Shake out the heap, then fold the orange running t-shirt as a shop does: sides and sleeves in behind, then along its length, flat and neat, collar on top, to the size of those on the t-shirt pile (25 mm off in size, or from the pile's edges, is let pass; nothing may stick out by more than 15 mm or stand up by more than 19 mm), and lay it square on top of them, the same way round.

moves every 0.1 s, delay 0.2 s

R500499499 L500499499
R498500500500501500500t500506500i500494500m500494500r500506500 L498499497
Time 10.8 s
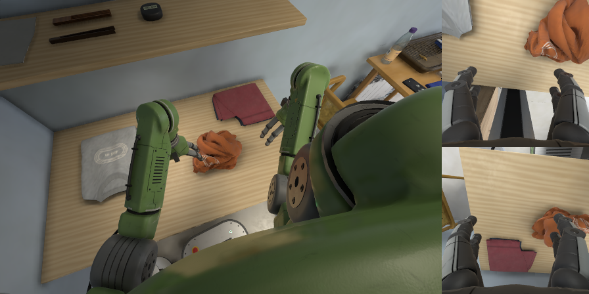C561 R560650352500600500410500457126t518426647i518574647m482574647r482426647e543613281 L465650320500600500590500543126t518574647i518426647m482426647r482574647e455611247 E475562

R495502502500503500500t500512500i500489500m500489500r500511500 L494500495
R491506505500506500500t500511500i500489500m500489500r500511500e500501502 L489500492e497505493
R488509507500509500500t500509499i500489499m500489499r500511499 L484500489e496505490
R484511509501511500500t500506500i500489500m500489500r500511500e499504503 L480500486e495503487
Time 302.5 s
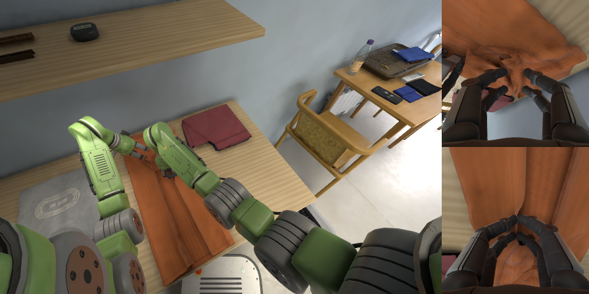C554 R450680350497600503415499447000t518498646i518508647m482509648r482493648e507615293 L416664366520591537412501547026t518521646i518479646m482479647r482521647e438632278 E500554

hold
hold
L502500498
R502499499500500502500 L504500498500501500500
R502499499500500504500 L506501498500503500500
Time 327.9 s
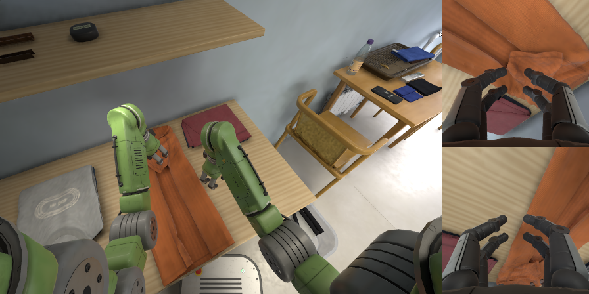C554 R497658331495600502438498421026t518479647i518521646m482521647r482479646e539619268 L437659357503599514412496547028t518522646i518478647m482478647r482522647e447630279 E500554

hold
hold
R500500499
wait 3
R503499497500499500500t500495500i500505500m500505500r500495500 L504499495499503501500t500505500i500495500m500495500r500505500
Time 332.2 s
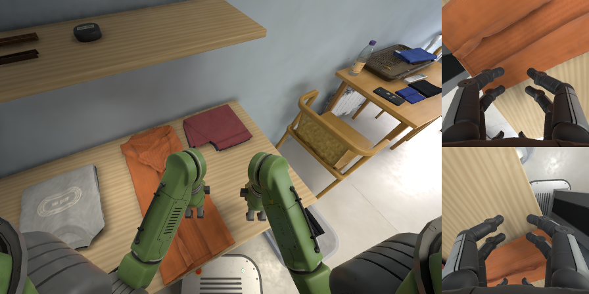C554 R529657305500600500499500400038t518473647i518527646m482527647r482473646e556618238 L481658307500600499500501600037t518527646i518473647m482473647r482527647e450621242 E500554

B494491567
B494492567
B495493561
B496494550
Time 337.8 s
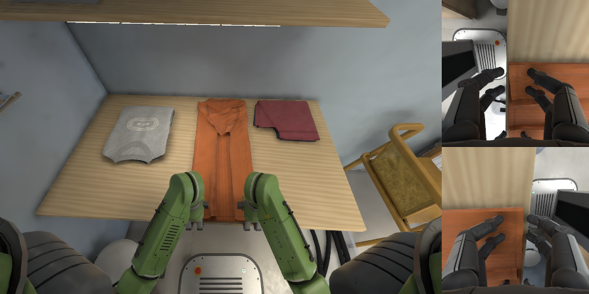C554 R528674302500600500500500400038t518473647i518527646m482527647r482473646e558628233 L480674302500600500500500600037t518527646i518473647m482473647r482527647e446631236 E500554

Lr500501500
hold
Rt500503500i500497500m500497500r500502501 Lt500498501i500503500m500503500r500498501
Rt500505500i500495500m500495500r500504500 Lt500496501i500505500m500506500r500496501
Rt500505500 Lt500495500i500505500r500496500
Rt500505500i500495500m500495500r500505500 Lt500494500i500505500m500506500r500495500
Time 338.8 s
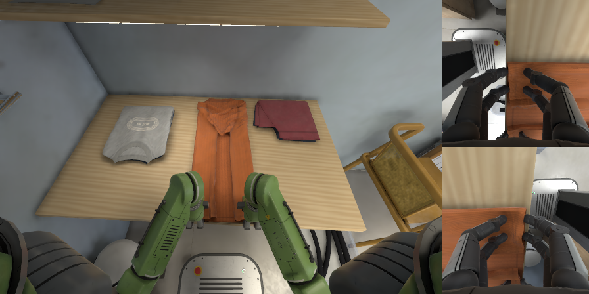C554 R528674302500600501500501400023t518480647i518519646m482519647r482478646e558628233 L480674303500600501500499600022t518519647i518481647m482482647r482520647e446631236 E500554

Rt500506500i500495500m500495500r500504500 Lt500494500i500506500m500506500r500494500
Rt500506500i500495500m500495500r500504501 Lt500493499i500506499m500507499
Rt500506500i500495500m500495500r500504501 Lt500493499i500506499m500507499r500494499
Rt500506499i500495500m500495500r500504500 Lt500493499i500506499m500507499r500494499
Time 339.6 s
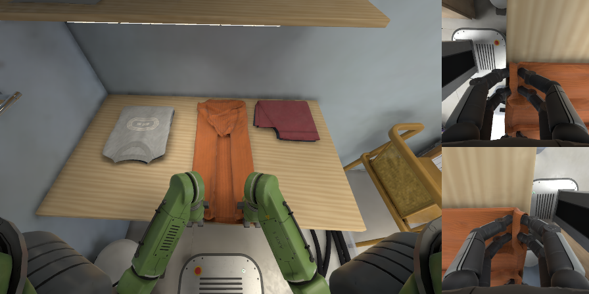C554 R528674302500600501500501400003t518491647i518510647m482509647r482487647e558628233 L480674302500600500500500600005t518511647i518489647m482492648r482511647e446631236 E500554

Ri500492499m500492499r500507499 Lm500507499
Ri500491498m500492498r500503499 Li500507499r500498499
Rt500517493i500479489m500478488r500521490 Li500507499m500503498
Rt500530484i500464474m500462473r500538476 Lt500487495i500520490m500522488r500479490
Rt500539474i500454458m500452457r500549461 Lt500474486i500535474m500538472r500462476
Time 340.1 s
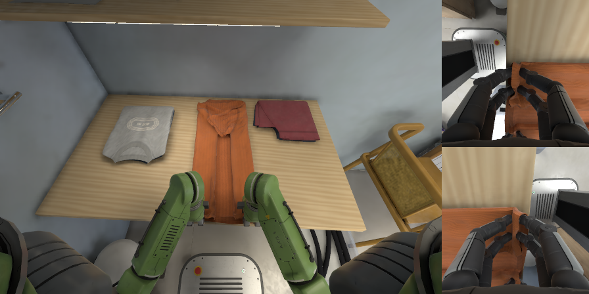C554 R528674302500600501500501400002t518489647i518507648m482507649r482487648e558628233 L480674302501600500500500600002t518513647i518494648m482495649r482511648e446631236 E500554

Rm500453458 Lt500465477i500545459m500548457r500451461
Rr500548462
hold
hold
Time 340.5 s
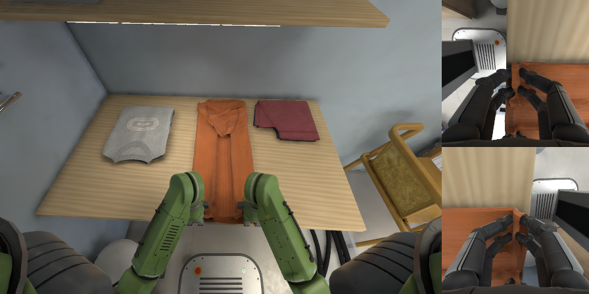C554 R528674302500600501500501400000t518491647i518507648m482506647r482488647e558628233 L480674302500600500500500600000t518509645i518495647m482495647r482511647e446631236 E500554

hold
hold
hold
hold
hold
Lt500469479
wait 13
R500500500 L499499500
R500497500 L499497500
R500493501 L500493501501500500500
R500489501501500500500 L500489502
R501487502 L500486503502500500500
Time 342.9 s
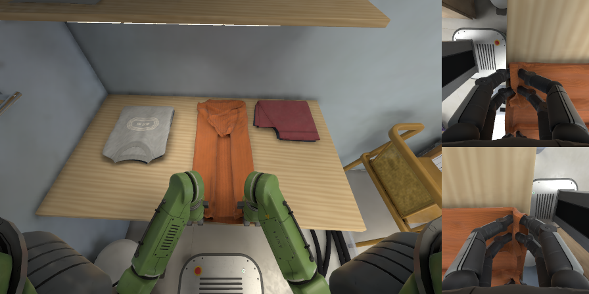C554 R528673302500600500500500400000t518491647i518507648m482506647r482488647e558627234 L480673302500600500500500600000t518509644i518495647m482495647r482511647e446631236 E500554

R500486503502500500500 L500486503
R500485505502500500500 L500485504502500501500
R500485506502500500500 L500485506503500500500
R500486507503500500500 L500486507503500500500
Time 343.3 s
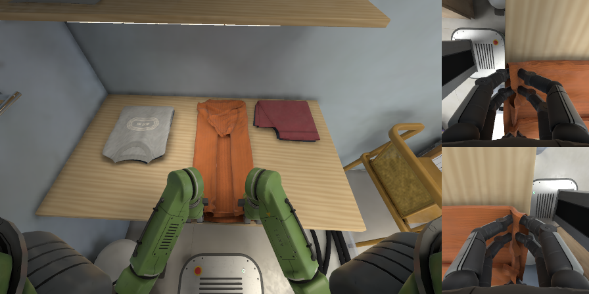C554 R528668303500600503500503400000t518491647i518507648m482506647r482488647e558625234 L480668304500600502500498600000t518509644i518495647m482495647r482511647e447628237 E500554

R500486508503500500500 L500487508502500500500
R500486509503500500500 L500487508502500500500
R500487510503500500500 L500487509503500500500t501470480
R500489509m500454459 L500488510503500500500t501471481
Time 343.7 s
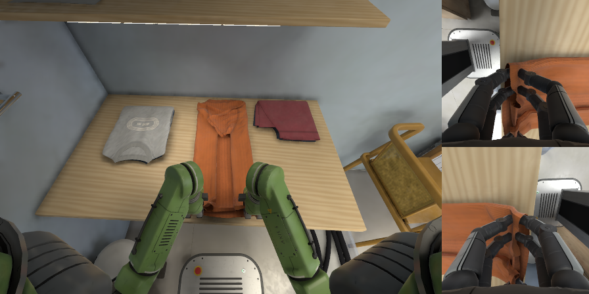C554 R528662307500600506500506400000t518491647i518507648m482505647r482488647e557623236 L480662307500600506500494600000t518507644i518496647m482495647r482511647e448626239 E500554

R500490508502500500500 L500490509502500500500
R500492507 L500493507502500500500
R500495505502500500500 L500495505
Ri500453459
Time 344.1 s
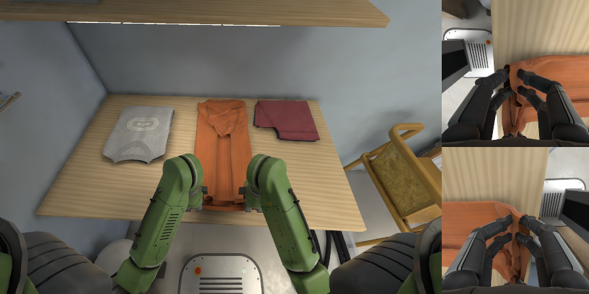C554 R528657311500600510500510400000t518491647i518507648m482505647r482488647e556622239 L480657311500600509500491600000t518507643i518496647m482495647r482511647e449625242 E500554

hold
hold
R500500500
hold
hold
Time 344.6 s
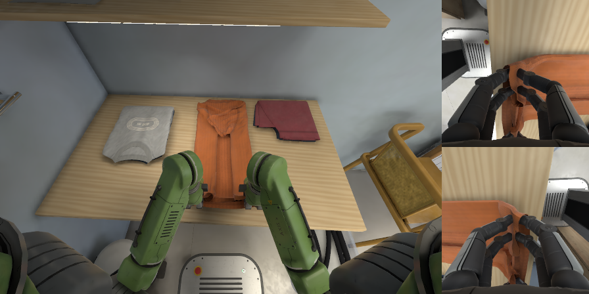C554 R528656312500599511500511401000t518491647i518507648m482505647r482488647e555622239 L480656312500599510500490599000t518507643i518496647m482495647r482511647e449625242 E500554

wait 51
R500496501 L500496502501500500500
R500493504501500500500 L500493504502500500500
R500489508503500500500 L500489508503500500500
R500486511504500500500 L500486511504500500500
R500482513505500500500 L500483513505500500500
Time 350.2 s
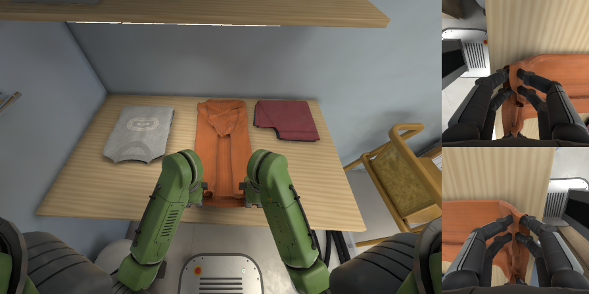C554 R528654314500599512500512401000t518491647i518507648m482505647r482488647e555621240 L480654314500599513500487599000t518507643i518496647m482495647r482511647e450624243 E500554

R500481515506500500500 L500481515505500500500
R500481516506500500500 L499480516506500500500
R500481516506500500500 L500480516506500500500
R500481516506500500500 L500481517506500501500
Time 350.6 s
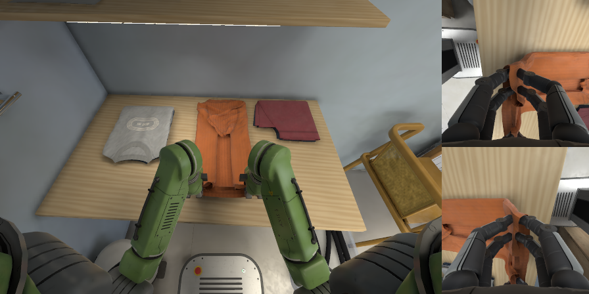C554 R528646320500598520500520402000t518491647i518507648m482505647r482488647e553620244 L480646321500598520500480598000t518507643i518496647m482495647r482511647e452622247 E500554

R500482517506500500500 L500482517506500501500
R500483518506500500500 L500483518506500500500
R500484518505500500500 L500484518505501500500
R501484518505500500500 L500484518505501500500
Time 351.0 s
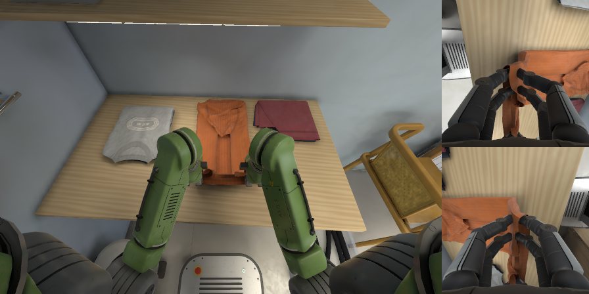C554 R528639328500596528500528404000t518491647i518507648m482505647r482488647e551618249 L480639328500596528500472596000t518507643i518496647m482495647r482511647e454620252 E500554

R500484519505500500500e494499517 L500483518505500500500
R500484519504500500500e494499519 L500484518505499500500
R500485519504500500500 L500485519505500500500
R500485519505500500500 L500485520505500500500
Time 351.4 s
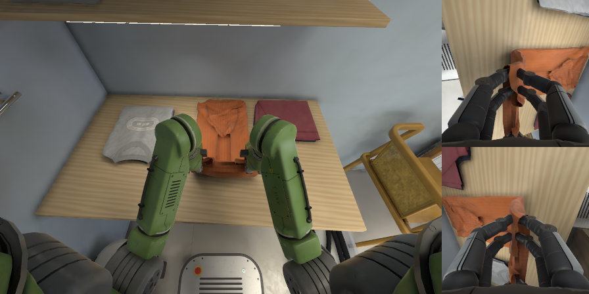C554 R528632336500594534500534406000t518491647i518507647m482505647r482488647e549617256 L480632337500594534500466594000t518507643i518496647m482495647r482511647e456618258 E500554

R500485520505500500500 L500485520504500500500
R500485520504500500500 L500486520504500500500
R500486520504500500500 L500486520505500500500
R500487521505500500500 L500486521505500500500
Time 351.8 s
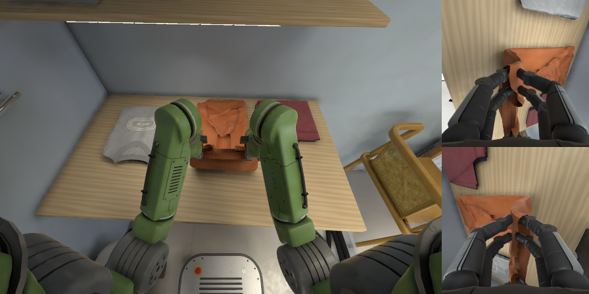C554 R528626345500592539500539408000t518491647i518507647m482505647r482488647e547616263 L480626346500592539500461592000t518507643i518496647m482496647r482511647e459616265 E500554

R500487521505500500500 L500487521505500500500
R500488519504500500500 L500489519504500500500
R500491516504500500500 L500491516504500500500
R500493512 L500493512
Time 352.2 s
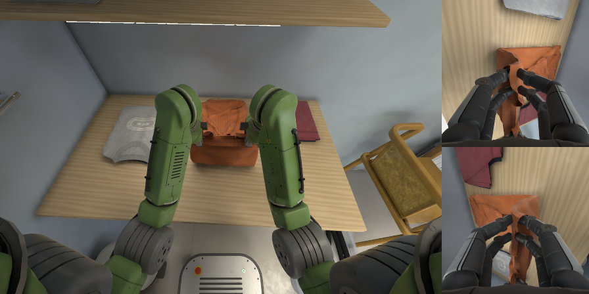C554 R528621355500590544500544410000t518491647i518507647m482505647r482488647e545614270 L480621355500590544500456590000t518507643i518496647m482496647r482511647e461615272 E500554

R500494508502500500500 L500494508502500500500
R500497503 L500496503
R500498500501500500500 L500498500
R500499499
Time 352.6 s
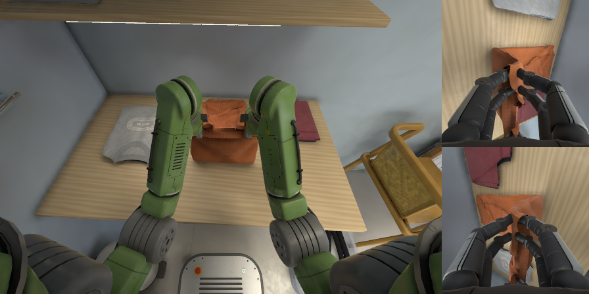C554 R528619359500589546500546411000t518491647i518507647m482505647r482488647e544613273 L480619359500589546500454589000t518507643i518496647m482496647r482511647e462614275 E500554

hold
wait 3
L500499498
hold
hold
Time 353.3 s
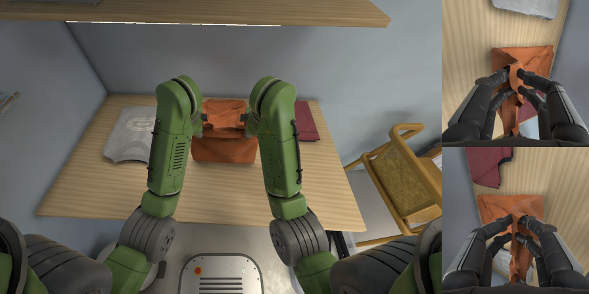C554 R528619359500588547500547412000t518491647i518507647m482505647r482488647e544614273 L480619359500588547500453588000t518507643i518496647m482496647r482511647e462614275 E500554

hold
hold
R500501499501500500500 L499501500501500500500
R501502500502500500500 L499502500502500500500
R501503501503500500500 L499503501503500500500
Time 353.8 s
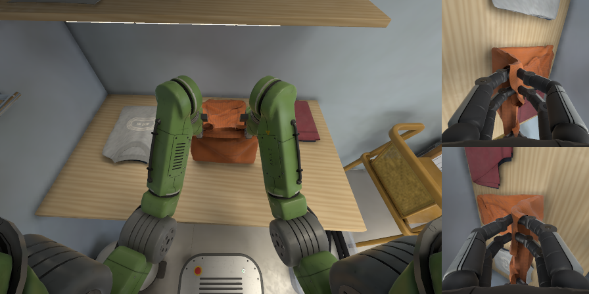C554 R528619359500588547500547412000t518491647i518507647m482505647r482488647e544614273 L480619359500588547500453588000t518507643i518496647m482496647r482511647e462614275 E500554

R501505502504500500500 L499504502504500500500
R501506503504500500500 L499505503505500500500
R501505503504500500500 L499506503505500500500
R501504502503500500500 L499505502
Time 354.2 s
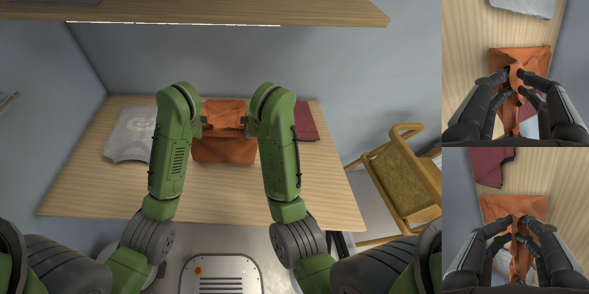C554 R528621360500586551500551414000t518491647i518507647m482505647r482488647e544618272 L480621360500586552500448586000t518507643i518496647m482496647r482511647e461618274 E500554

R501503501502500500500 L499503501502500500500
hold
R500500499501500500500
hold
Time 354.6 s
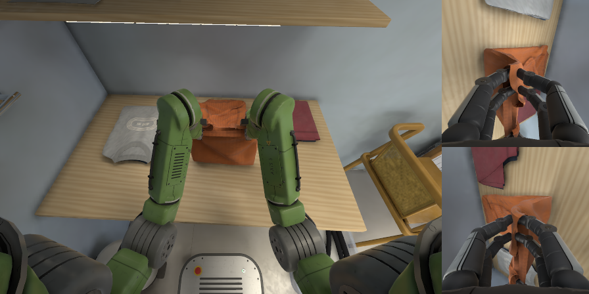C554 R529622361500584554500554416000t518491647i518507647m482505647r482488647e545620271 L479622361500584554500446584000t518507643i518496647m482496647r482511647e461621273 E500554

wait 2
B501500500
B508500500
B519500500
B532500500
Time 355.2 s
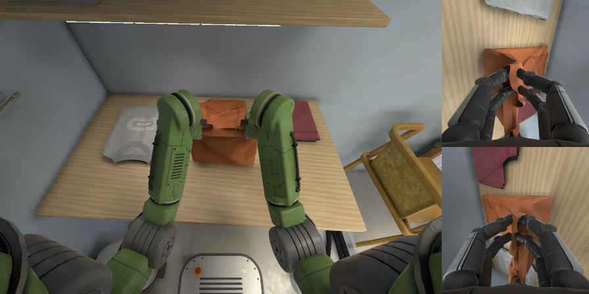C554 R529622362500584555500555416000t518491647i518507647m482505647r482488647e545620272 L479622362500584554500446584000t518507643i518496647m482496647r482511647e461621274 E500554

B543500499
B549500499
B551500499
B548500500
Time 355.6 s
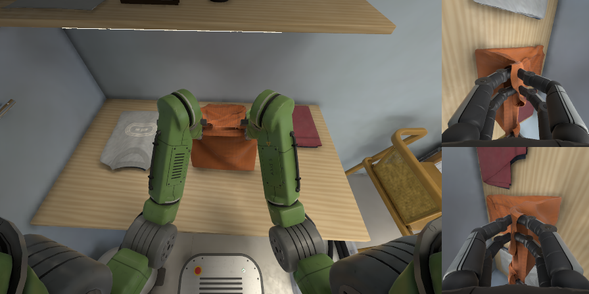C554 R529622362500584555500555416000t518491647i518507647m482505647r482488647e545620275 L479622362500584555500445584000t518507643i518496647m482496647r482511647e461621277 E500554

B541500500
B530500500
B518500499
hold
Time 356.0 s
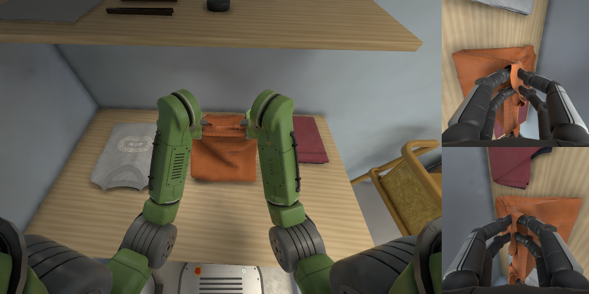C554 R529623361500584554500554416000t518491647i518507647m482505647r482488647e545620270 L479623361500584554500446584000t518507643i518496647m482496647r482511647e461621272 E500554

hold
hold
hold
hold
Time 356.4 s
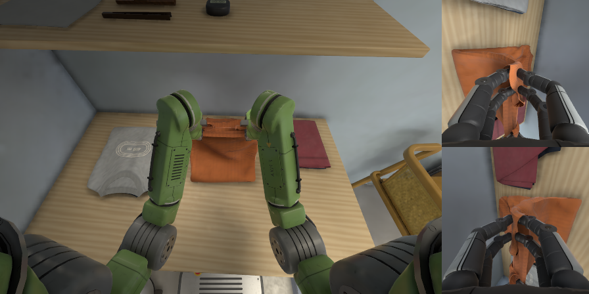C554 R529622361500584555500555416000t518491647i518507647m482505647r482488647e545620271 L479622361500584554500446584000t518507643i518496647m482496647r482511647e461621272 E500554

hold
hold
hold
hold
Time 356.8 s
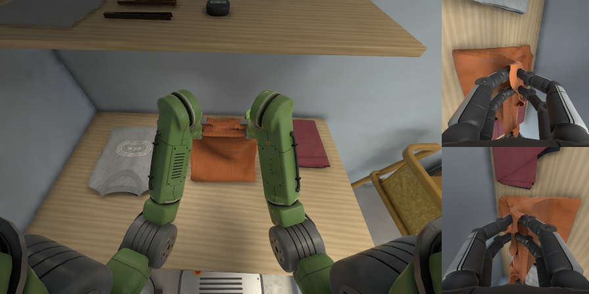C554 R529623362500584554500554416000t518491647i518507647m482505647r482488647e545620271 L479623362500584554500446584000t518507643i518496647m482496647r482511647e461621273 E500554

hold
hold
R500502502 L500502502
R500503505499500500500 L499503505499500500500
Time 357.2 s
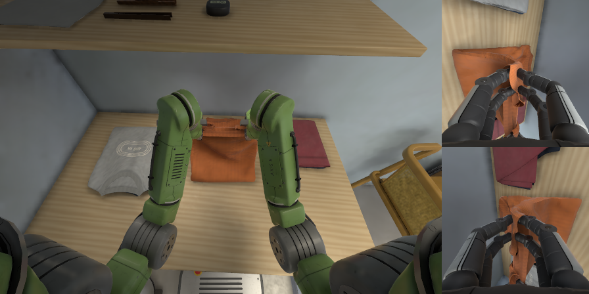C554 R529622362500584555500555416000t518491647i518507647m482505647r482488647e545620271 L479622362500584554500446584000t518507643i518496647m482496647r482511647e461621273 E500554

R499505508498500500500 L499505508498500500500
R499507511497500500500 L499507511498500500500
R499510513497500500500 L499510513497500500500
R500511515497500500500 L499511515497500500500
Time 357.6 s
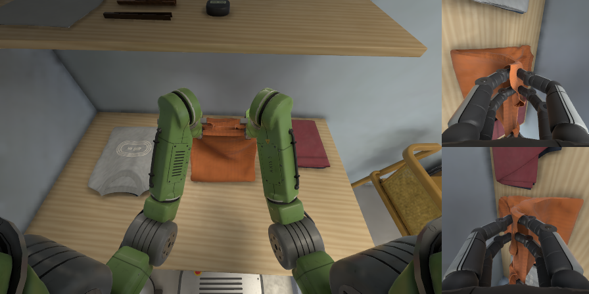C554 R528624364500585553500553415000t518491647i518507647m482505647r482488647e544620274 L479624364500585552500448585000t518507643i518496647m482496647r482511647e461620276 E500554

R500512515497500500500 L499512515497500500500
R499511515497500500500 L499512515497500500500
R499512515497500500500 L499512515497500500500
R499512515496500500500 L499511515497500500500
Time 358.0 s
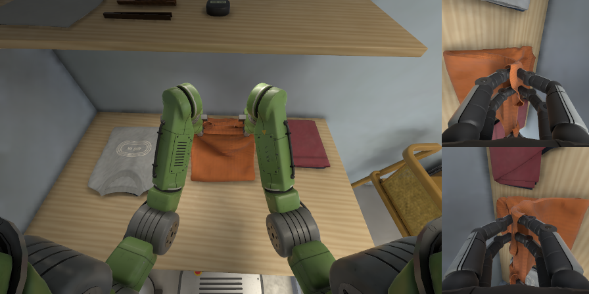C554 R528630371500588548500548412000t518491647i518507647m482505647r482488647e543619280 L479630371500588548500452588000t518507643i518496647m482496647r482511647e462620281 E500554

R500512515496500500500 L499512514496500500500
R500512514497500500500 L499512514496500500500
R500512514497500500500 L499512514496500500500
R499512514496500500500 L499512515496500500500
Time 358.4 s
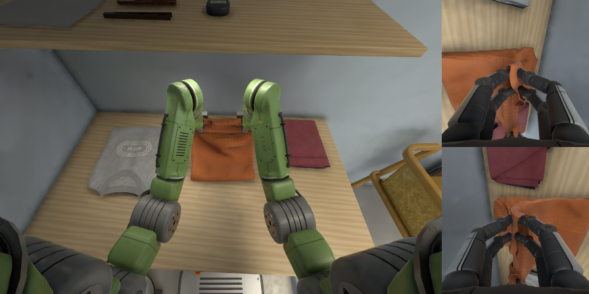C554 R528635377500590543500543410000t518491647i518507647m482505647r482488647e543618287 L479635377500591543500457591000t518507643i518496647m482496647r482511647e462618287 E500554

R499513514495500500500 L499513514496500500500
R499513514495500500500 L500513514496500500500
R500513514496500500500 L499513514496500500500
R500513514496500500500 L499513514495500500500
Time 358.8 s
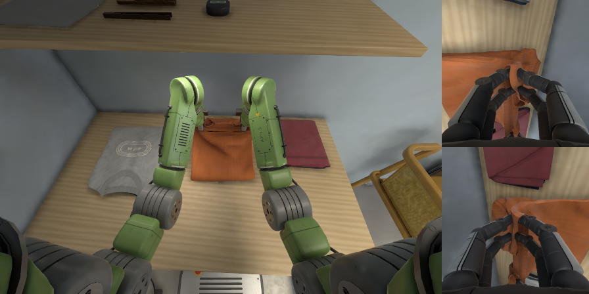C554 R527641384500593536500536407000t518491647i518507647m482505647r482488647e542615293 L478641384500593536500464593000t518507644i518496647m482496647r482511647e463616294 E500554

R500514513495500500500 L499514513495500500500
R500514513495500500500 L500514513496500500500
R500514513496500500500 L500514513496500500500
R499514512496500500500 L499514512495500500500
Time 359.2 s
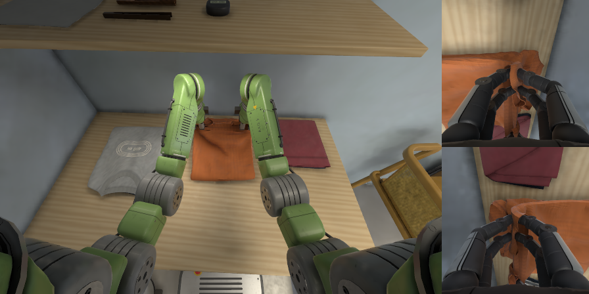C554 R527648390500596529500529404000t518491647i518507647m482505647r482488647e541612301 L478648390500596529500471596000t518507644i518496647m482496647r482511647e463614301 E500554

R499514512495500500500 L499514512495500500500
R500515512495500500500 L499515511495500500500
R500515511494500500500 L499515511495500500500
R500516510494499500500 L499515511494500500500
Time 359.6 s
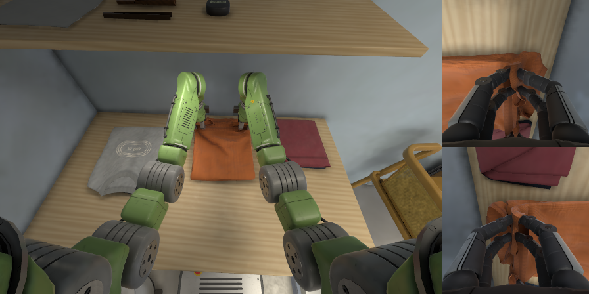C554 R527654395500598522500522402000t518491647i518507648m482505647r482488647e540609308 L478654395500598522500478598000t518507644i518496646m482496647r482511647e464609308 E500554

R500513510495500500500 L500514510495500500500i500544461
R500512507496500501500 L500512507496500500500
R500508505497500501500 L500509504497500500500
R501506502498500500500 L500505503498500500500
